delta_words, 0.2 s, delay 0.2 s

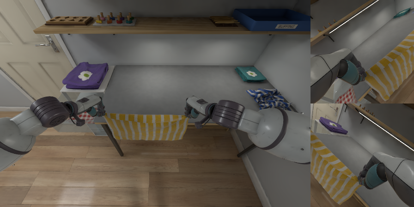R 180 533 392, -6 98 19, -29 -20 94, 0, tips 19 50 153, 31 58 153, 3 59 154. L -290 532 399, 7 98 18, -30 19 -94, 0, tips 17 -51 153, 29 -57 153, 3 -61 154. Base. Head 0 49. Camera 1493, 0 75 66, 100 0 0

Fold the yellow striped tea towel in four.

R down 49 away 16 tipnear 2 cw 3t507537482i497478489m503489494 L right 1 down 49 away 15 tipnear 2 ccw 3 tipleft 1t509462481i498520489m504513493 B500500500 E500500
